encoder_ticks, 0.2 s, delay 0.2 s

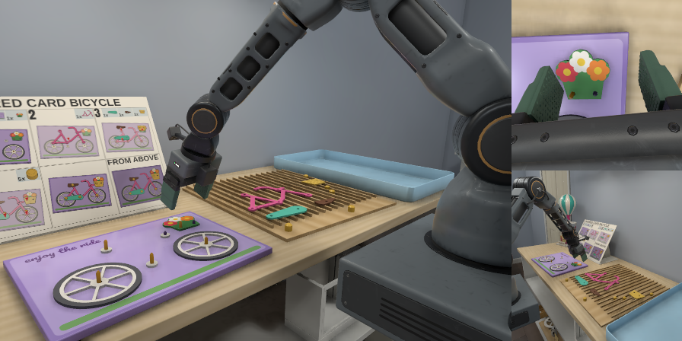R joints -27 36 101 -20 22 33, 552 220 70, 40 6 -92, 18 -98 2, 81. Torso joints 465. Base. Camera -81 584 291, 73 -65 -23, -66 -75 2
1745,2452,3202,1817,2295,2426,81,465,0,0,2048

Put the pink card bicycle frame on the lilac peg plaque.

1814,2410,3242,2008,2325,2005,28,465,0,0,2048
